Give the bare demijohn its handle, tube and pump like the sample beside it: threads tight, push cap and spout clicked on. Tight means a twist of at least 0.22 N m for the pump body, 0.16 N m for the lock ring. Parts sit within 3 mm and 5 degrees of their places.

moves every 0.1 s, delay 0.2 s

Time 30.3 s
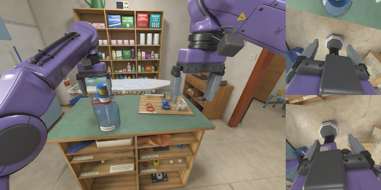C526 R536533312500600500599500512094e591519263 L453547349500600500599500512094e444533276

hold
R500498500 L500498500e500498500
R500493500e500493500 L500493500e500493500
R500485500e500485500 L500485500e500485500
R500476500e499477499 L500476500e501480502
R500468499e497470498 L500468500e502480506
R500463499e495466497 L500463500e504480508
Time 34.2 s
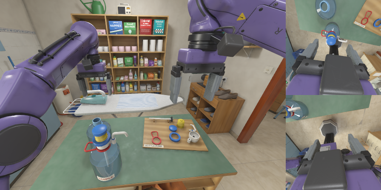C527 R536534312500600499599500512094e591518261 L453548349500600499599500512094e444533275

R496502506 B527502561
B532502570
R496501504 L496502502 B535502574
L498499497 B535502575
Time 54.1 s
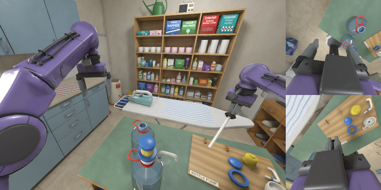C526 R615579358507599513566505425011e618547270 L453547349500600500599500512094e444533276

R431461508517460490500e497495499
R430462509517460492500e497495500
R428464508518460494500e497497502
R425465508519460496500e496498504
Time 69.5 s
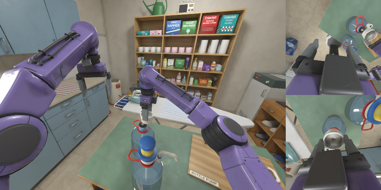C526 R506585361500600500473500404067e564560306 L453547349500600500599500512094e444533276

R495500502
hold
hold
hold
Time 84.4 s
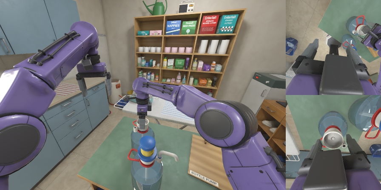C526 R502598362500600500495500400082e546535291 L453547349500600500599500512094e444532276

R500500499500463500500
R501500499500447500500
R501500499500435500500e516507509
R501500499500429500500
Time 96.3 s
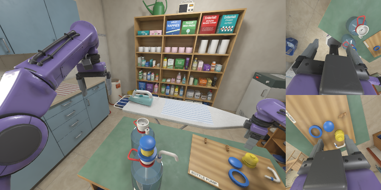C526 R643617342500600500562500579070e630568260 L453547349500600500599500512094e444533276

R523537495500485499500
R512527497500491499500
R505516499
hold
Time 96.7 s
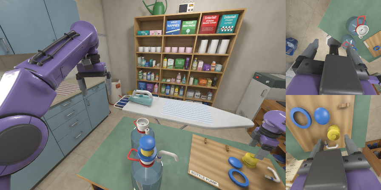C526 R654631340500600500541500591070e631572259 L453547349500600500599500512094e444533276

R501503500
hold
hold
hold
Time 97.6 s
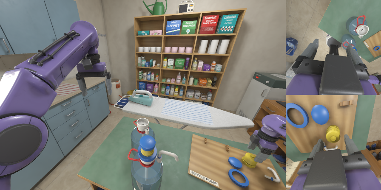C526 R655635340500600500539500592070e631573259 L453547349500600500599500512094e444533276

R500522500
R500514500
hold
hold
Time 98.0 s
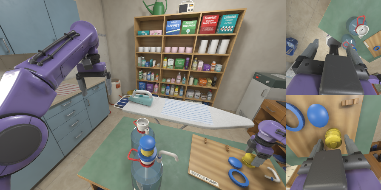C526 R655644339500600500539500592070e631574260 L453547349500600500599500512094e444533276

hold
hold
R500500500500499500475
hold
hold
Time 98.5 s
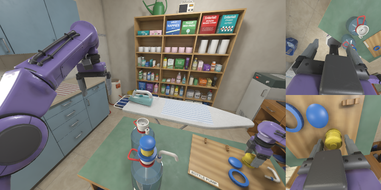C526 R655646339500600500539500592070e631574261 L453547349500600500599500512094e444533276

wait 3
R499493500
R499485500
R499469500500497500500
R499455499500494500500
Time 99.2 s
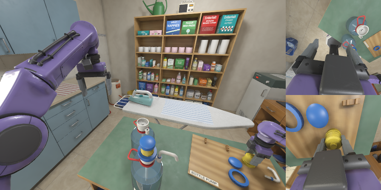C526 R655645339500600500538500593051e631574261 L453547349500600500599500512094e444533276

R498445500500491500500
R494442500500489500500
R480443503500485500500
R464444507500481500500
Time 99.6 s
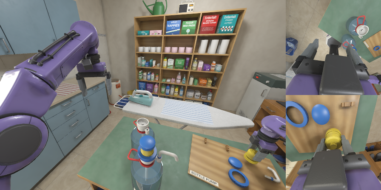C526 R655634339500600500534499594051e631573259 L453547349500600500599500512094e444533276

R445448510499477500500e497487505
R432452513499475500500
R423457515499473500500
R418461516500473500500
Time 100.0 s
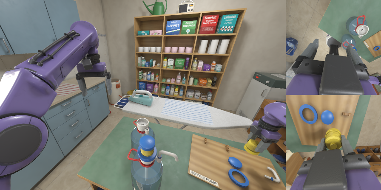C526 R647617341500600501516499599051e631570258 L453547349500600500599500512094e444533276

R416465516500473501500
R414468516500473501500
R413470516500473501500
R412472516500473501500
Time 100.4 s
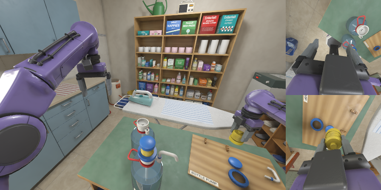C526 R623605346501600501489500599051e628563263 L453547349500600500599500512094e444533276

R412473516500473501500e469470531
R412474516500473500500e464471533
R411476516500474500500e460474535
R410477516500474501500e456476535
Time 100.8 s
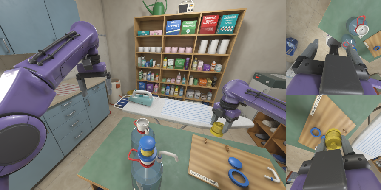C526 R598596351501600501461500592051e621553271 L453547349500600500599500512094e444532276

R409479515500474501500e452479535
R408481513500473501500
R408484512500473501500
R407486511500474501500
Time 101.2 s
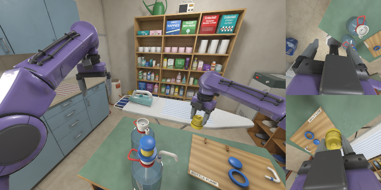C526 R571588355501600500438500578051e608545281 L453547349500600500599500512094e444533276

R407489511500474501500
R406492510500474501500e432499529
R407496508500475500500e430504526
R409498506500476501500e429509522
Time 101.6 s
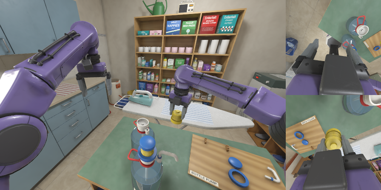C526 R544583359501600500418500558051e590540290 L453547349500600500599500512094e444533276

R418502504500479501500
R430503502500482501500
R447504501500486501500
R464504501500490501500
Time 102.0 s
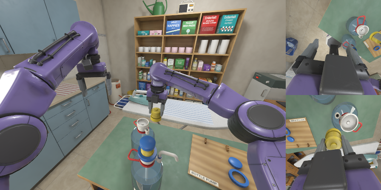C526 R520582361501600500407501538051e569542298 L453547349500600500599500512094e444533276

R480503500
hold
R496501500
R499500500
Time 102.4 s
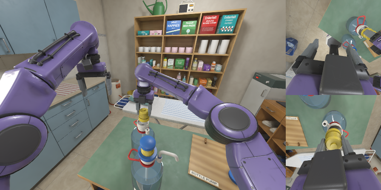C526 R503583361500600500403500523051e557544299 L453547349500600500599500512094e444533276

hold
hold
R500504500
R500508500
R501514500
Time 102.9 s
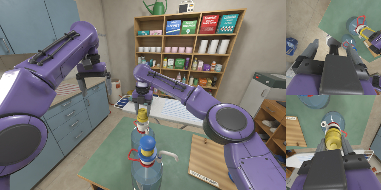C526 R502583361500600500403500522051e556544299 L453547349500600500599500512094e444533276

R501517501
R500519500
R500518500
R500516500
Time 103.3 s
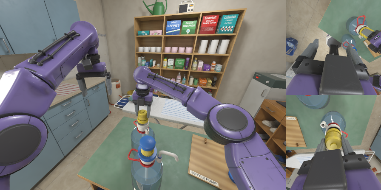C526 R502586362500600500403500522051e557545300 L453547349500600500599500512094e444533276

R500512500501500500500
hold
hold
hold
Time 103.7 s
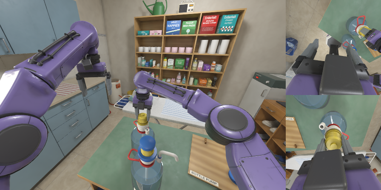C526 R502591362500600500403500522051e559547301 L453547349500600500599500512094e444533276

hold
R500500500500500500518
hold
hold
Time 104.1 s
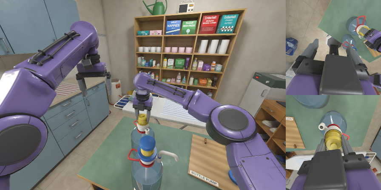C526 R502592362500600501403500522051e559547301 L453547349500600500599500512094e444533276

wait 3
R500494499
R500487499
R500476499
R500468499
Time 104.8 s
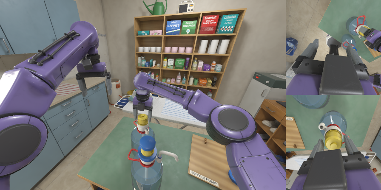C526 R502592362500600500403500522069e559547301 L453547349500600500599500512094e444533276

R502467499
R506473498
R517482496500501500500e514494498
R532489493500502500500
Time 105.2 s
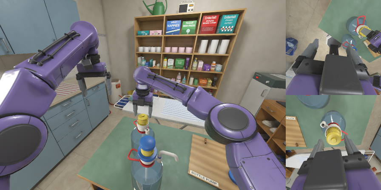C526 R502584362500600501403500522069e557544299 L453547349500600500599500512094e444533276

R551494489500503500500
R567497485500503500500
R578499481499504500500
R584503479499504500505e579500477
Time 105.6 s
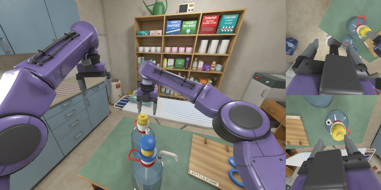C526 R507580360500600501403500523069e564542298 L453547349500600500599500512094e445533276

R586507477499505500500e578506473
R586512477499505500509e575513470
R585517475499505499500e571518466
R583522474499504499503e567524463
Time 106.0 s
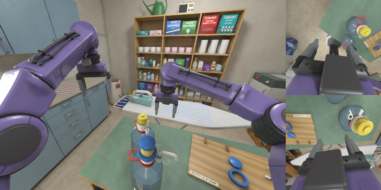C526 R533580354500600501404499528074e588540292 L453547349500600500599500512094e444533276

R581528472499504499500e563530461
R579532472499504500504e558536460
R578536471499504500500
R576539471499504500504
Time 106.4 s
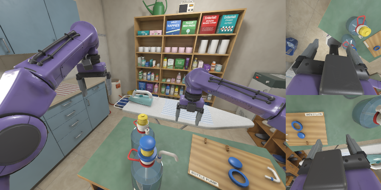C526 R556584348500600501405500532081e609547281 L453547349500600500599500512094e444533276

R575542470499504499500
R573544470500504499503
R571547469500503499500
R569550470500503499500
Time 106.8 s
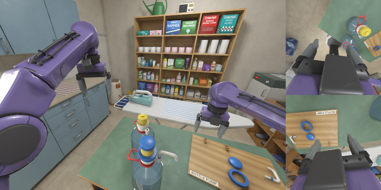C526 R582596338499600501407499537089e625560268 L453547349500600500599500512094e444533276

R567553471499503499500
R564557472499504499500
R559561474
R552564476499503500500
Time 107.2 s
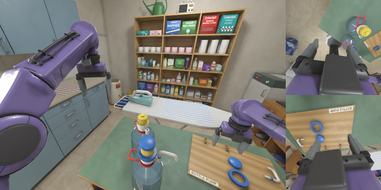C526 R601609330500600501408499539092e633577253 L453547349500600500599500512094e444533276

R541562481499503500500
R530555487
R517543492
R509531496
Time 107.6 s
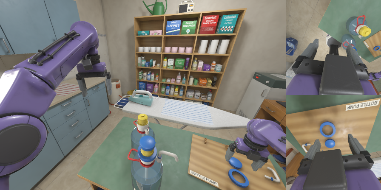C526 R620629322499600500410499543092e634591241 L453547349500600500599500512094e444533276

hold
hold
R500503500
hold
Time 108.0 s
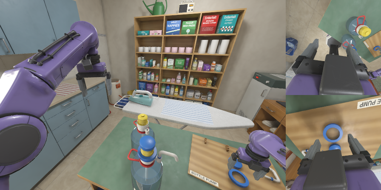C526 R625641320500600500410500544092e634595237 L453547349500600500599500512094e444533276

hold
hold
hold
hold
hold
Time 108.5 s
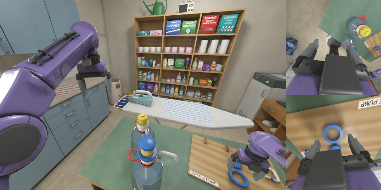C526 R625642320500600500410500544092e634596237 L453547349500600500599500512094e444533276

R499499500
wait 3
R500507499
R500515498
R500526497
R500532497
R500530498
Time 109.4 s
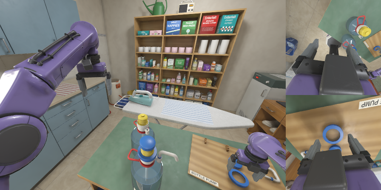C526 R624643320500600500410500544092e634596237 L453547349500600500599500512094e444533276

R500524499
R500514500
hold
hold
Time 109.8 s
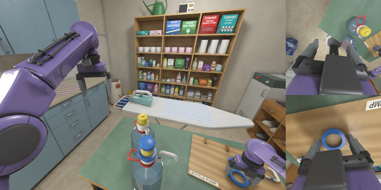C526 R624652319500600500410500544092e633597236 L453547349500600500599500512094e444533276

hold
hold
R500500500500500499474
hold
hold
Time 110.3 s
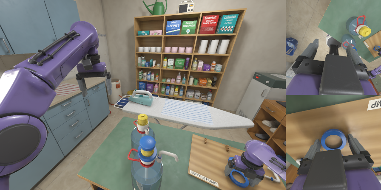C526 R625654319500600500410500544092e633598236 L453547349500600500599500512094e444533276

hold
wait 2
R500494500
R500486500
R500471500500498500500
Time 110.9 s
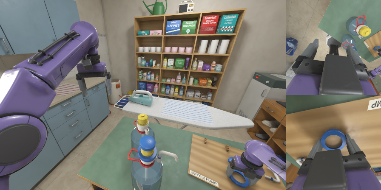C526 R625654320501600500410501544077e633597236 L453547349500600500599500512094e444533276

R499456499500496500500
R499442500500493500500
R496433501500490500500
R486430505500486500500
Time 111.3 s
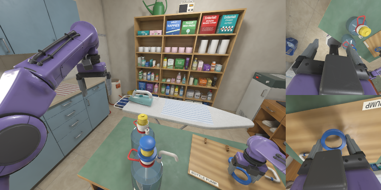C526 R624647319501600500410500543077e633597236 L453547349500600500599500512094e444533276

R474430510500482500500
R458435517499477500500
R446439522499474500500
R436446526499473500500
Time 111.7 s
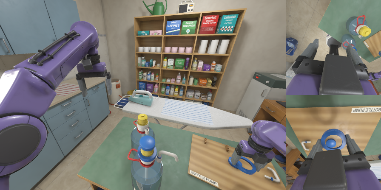C526 R622627321500600501405500531077e634591239 L453547349500600500599500512094e444533276

R431451528500472500500
R428455528500472500500
R427458529500472501500
R425461529500472501500
